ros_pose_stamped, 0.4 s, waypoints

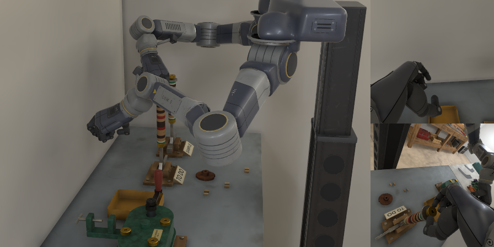R 425 -114 294, 0 0 -100, -56 83 0, 13, tips 17 25 106, 18 63 108, 7 44 74, -10 40 66, -21 39 59. L 523 153 253, 14 -48 -86, -96 -28 0, 24, tips 16 -19 106, 17 -74 108, 7 -43 74, -10 -40 66, -21 -39 59. Base. Camera 130 1460 782, 13 -93 -34, -99 -14 1
right_pose: {position: {x: 0.4253, y: -0.1144, z: 0.2943}, orientation: {x: 0.293, y: -0.956, z: 0.000, w: 0.002}}
right_gripper: {position: 0.0128}
right_thumb: {thumb_x: 0.0175, thumb_y: 0.0253, thumb_z: 0.1062}
right_index: {index_x: 0.0180, index_y: 0.0627, index_z: 0.1079}
right_middle: {middle_x: 0.0066, middle_y: 0.0436, middle_z: 0.0741}
right_ring: {ring_x: -0.0098, ring_y: 0.0401, ring_z: 0.0661}
right_little: {little_x: -0.0210, little_y: 0.0389, little_z: 0.0594}
left_pose: {position: {x: 0.5232, y: 0.1532, z: 0.2528}, orientation: {x: 0.773, y: -0.577, z: 0.210, w: 0.156}}
left_gripper: {position: 0.0241}
left_thumb: {thumb_x: 0.0162, thumb_y: -0.0195, thumb_z: 0.1062}
left_index: {index_x: 0.0168, index_y: -0.0738, index_z: 0.1080}
left_middle: {middle_x: 0.0066, middle_y: -0.0432, middle_z: 0.0741}
left_ring: {ring_x: -0.0097, ring_y: -0.0401, ring_z: 0.0662}
left_little: {little_x: -0.0211, little_y: -0.0392, little_z: 0.0595}
base: {forward: 0.0000, left: 0.0000, turn_left: 0.000}

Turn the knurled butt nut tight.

right_pose: {position: {x: 0.4266, y: -0.1158, z: 0.2933}, orientation: {x: 0.226, y: -0.974, z: 0.000, w: 0.002}}
right_gripper: {position: 0.0000}
right_thumb: {thumb_x: 0.0175, thumb_y: 0.0333, thumb_z: 0.1042}
right_index: {index_x: 0.0180, index_y: 0.0597, index_z: 0.1059}
right_middle: {middle_x: 0.0067, middle_y: 0.0437, middle_z: 0.0693}
right_ring: {ring_x: -0.0098, ring_y: 0.0400, ring_z: 0.0614}
right_little: {little_x: -0.0201, little_y: 0.0389, little_z: 0.0559}
left_pose: {position: {x: 0.5234, y: 0.1529, z: 0.2528}, orientation: {x: 0.774, y: -0.577, z: 0.210, w: 0.156}}
left_gripper: {position: 0.0244}
left_thumb: {thumb_x: 0.0167, thumb_y: -0.0197, thumb_z: 0.1063}
left_index: {index_x: 0.0167, index_y: -0.0745, index_z: 0.1079}
left_middle: {middle_x: 0.0066, middle_y: -0.0432, middle_z: 0.0743}
left_ring: {ring_x: -0.0098, ring_y: -0.0409, ring_z: 0.0655}
left_little: {little_x: -0.0212, little_y: -0.0388, little_z: 0.0597}
